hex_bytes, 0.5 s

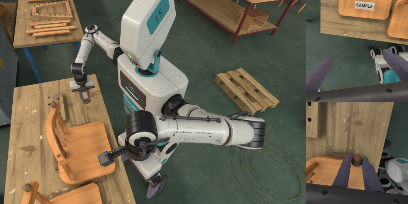R -340 924 810, 0 100 2, 93 -1 38, 25. L 5 592 224, 0 100 0, -62 0 78, 128. Base. Camera 1111, 7 74 67, 100 -9 0

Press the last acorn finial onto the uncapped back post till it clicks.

2D065256E800800800FFF800800800800800800000800800800
